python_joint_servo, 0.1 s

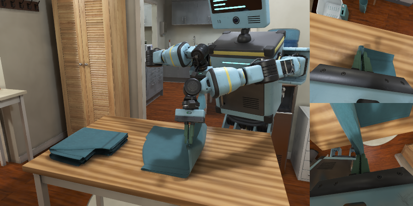R joints 115 35 -80 126 121 -102 76, 280 -134 266, -36 -10 -93, 34 -94 -3, 2. L joints 114 -5 -109 47 -100 73 -105, 677 27 148, 38 19 -91, 34 -94 -5, 5. Torso joints 452. Base. Camera 1426 471 551, -75 -61 -28, -63 78 -1
right.servo_j([2.001, 0.609, -1.397, 2.204, 2.119, -1.780, 1.328])
right.gripper.move(0.002)
left.servo_j([1.985, -0.079, -1.905, 0.816, -1.746, 1.271, -1.835])
left.gripper.move(0.005)
torso.move(0.452)
base.move(0.000, 0.000, 0.000)

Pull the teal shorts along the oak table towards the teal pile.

right.servo_j([1.962, 0.680, -1.392, 2.214, 2.096, -1.778, 1.259])
left.servo_j([1.956, -0.161, -1.915, 0.678, -1.745, 1.289, -1.896])
left.gripper.move(0.003)
